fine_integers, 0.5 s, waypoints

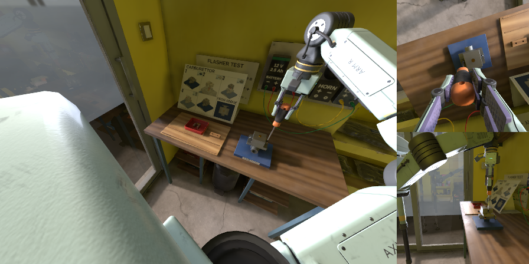R 733 108 1063, -1 0 -100, 1 100 0, 32. Base. Camera 216 56 1353, 53 50 -69, 69 -73 0
73350,10781,106339,-182,-31353,-60,3211,0,0,0

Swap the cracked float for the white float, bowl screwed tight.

73411,10940,105765,-10987,-29403,-56,2161,5,2,1
